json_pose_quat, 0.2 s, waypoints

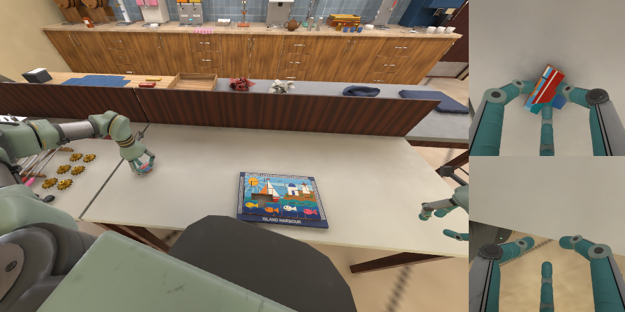R 431 -465 140, 0 0 -100, -3 -100 0, 44, tips 0 -30 146, 26 15 147, -26 15 146. L 384 562 19, 0 0 -100, 73 -69 0, 35, tips 0 24 147, 25 -14 147, -21 -12 147. Base. Head 19 48. Camera 99 26 588, 63 22 -75, 32 -95 0
{"right": {"position": [0.431, -0.465, 0.140], "rotation": [0.000, -1.000, 0.015, 0.002], "gripper": 0.044, "thumb": [0.000, -0.030, 0.146], "index": [0.026, 0.015, 0.147], "middle": [-0.026, 0.015, 0.146]}, "left": {"position": [0.384, 0.562, 0.019], "rotation": [0.001, 0.918, 0.397, 0.001], "gripper": 0.035, "thumb": [0.000, 0.024, 0.147], "index": [0.025, -0.014, 0.147], "middle": [-0.021, -0.012, 0.147]}, "base": [0.000, 0.000, 0.000], "head": [0.328, 0.839]}

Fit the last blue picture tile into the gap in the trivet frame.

{"right": {"rotation": [0.000, -1.000, 0.009, 0.001], "gripper": 0.043, "thumb": [0.000, -0.029, 0.146], "middle": [-0.025, 0.014, 0.146]}, "left": {"position": [0.385, 0.562, 0.027], "rotation": [-0.001, 0.916, 0.400, -0.001], "gripper": 0.017, "thumb": [0.000, 0.010, 0.142], "index": [0.009, -0.005, 0.140], "middle": [-0.006, -0.004, 0.140]}, "base": [0.001, 0.000, -0.001], "head": [0.327, 0.839]}
